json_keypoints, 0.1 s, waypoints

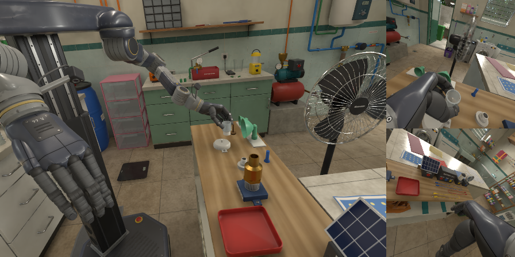R 465 -219 273, 0 0 -100, 100 0 0, 96, tips 15 -12 123, 21 106 124, 4 106 125, -13 107 122, -28 104 102. L 433 398 126, 72 -26 -64, -35 -94 -1, 34, tips 15 -22 124, 21 -70 126, 4 -70 126, -12 -64 122, -28 -66 109. Base. Camera 774 -319 501, -53 73 -44, 83 56 -7
{"right": {"points": [464.8, -219.2, 393.1, 406.7, -218.8, 273.1, 522.7, -219.0, 273.0], "thumb": [14.9, -12.0, 123.1], "index": [21.1, 105.6, 124.2], "middle": [3.9, 106.3, 125.3], "ring": [-12.5, 106.7, 121.6], "little": [-28.1, 104.4, 102.2]}, "left": {"points": [346.8, 429.0, 202.7, 424.1, 372.6, 125.5, 442.7, 422.8, 126.0], "thumb": [15.0, -21.7, 124.2], "index": [21.0, -70.2, 125.8], "middle": [3.7, -70.3, 125.6], "ring": [-12.3, -64.1, 121.7], "little": [-27.8, -65.5, 109.1]}, "base": [0.0, 0.0, 0.000]}

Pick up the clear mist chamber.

{"right": {"points": [465.1, -219.2, 393.0, 407.0, -218.9, 273.0, 523.0, -219.1, 272.9]}, "left": {"points": [321.8, 441.7, 190.1, 402.4, 393.7, 112.9, 415.3, 430.7, 113.3], "thumb": [15.1, -41.7, 119.2], "index": [20.4, -56.6, 122.6], "middle": [4.1, -63.0, 123.6], "ring": [-12.4, -64.3, 121.7], "little": [-27.7, -65.4, 109.1]}, "base": [0.1, 0.0, 0.000]}
